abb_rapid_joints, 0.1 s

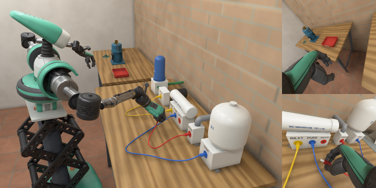R joints 78 86 -84 114 44 -61 101, 513 -422 74, 24 19 -95, 60 -80 -1, 9, tips 15 34 125, 24 58 125, 6 58 126, -10 42 56, -22 41 51. L joints 53 109 -51 129 65 -56 75, 423 425 151, 8 -12 -99, -82 -57 0, 30, tips 15 -24 124, 24 -69 125, 6 -69 125, -10 -40 66, -21 -39 60. Torso joints 241. Base. Camera -134 -1327 793, 45 77 -45, 86 -51 -1
T_ROB_R: MoveAbsJ [78.2,85.9,-84.2,113.6,44.3,-61.1,101.3], vmax, fine, tool0;
T_ROB_R: g_MoveTo 9.4;
T_ROB_R: Set_thumb [14.8,33.7,124.7];
T_ROB_R: Set_index [23.6,58.2,125.1];
T_ROB_R: Set_middle [5.9,58.0,125.6];
T_ROB_R: Set_ring [-10.4,42.0,56.5];
T_ROB_R: Set_little [-21.8,41.1,51.2];
T_ROB_L: MoveAbsJ [52.8,109.3,-51.4,129.0,64.9,-55.5,74.6], vmax, fine, tool0;
T_ROB_L: g_MoveTo 30.4;
T_ROB_L: Set_thumb [14.9,-23.8,124.1];
T_ROB_L: Set_index [23.7,-69.2,125.4];
T_ROB_L: Set_middle [6.4,-69.1,125.1];
T_ROB_L: Set_ring [-10.0,-40.2,66.0];
T_ROB_L: Set_little [-21.1,-39.3,59.7];
Set_torso [241.3];
Set_base [0.0,0.0,0.0];

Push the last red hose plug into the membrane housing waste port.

T_ROB_R: MoveAbsJ [78.0,82.8,-83.3,111.9,43.5,-68.2,109.9], vmax, fine, tool0;
T_ROB_R: g_MoveTo 0.0;
T_ROB_R: Set_thumb [16.9,55.8,116.6];
T_ROB_R: Set_index [22.0,49.2,121.9];
T_ROB_R: Set_middle [5.4,47.1,120.3];
T_ROB_R: Set_ring [-10.1,41.8,56.6];
T_ROB_R: Set_little [-21.4,41.1,51.1];
T_ROB_L: g_MoveTo 30.5;
T_ROB_L: Set_thumb [15.0,-23.5,124.4];
T_ROB_L: Set_index [23.3,-69.9,125.0];
T_ROB_L: Set_middle [6.4,-69.0,125.1];
T_ROB_L: Set_ring [-10.2,-40.3,65.5];
T_ROB_L: Set_little [-20.8,-39.4,59.9];
Set_base [0.1,0.0,0.0];
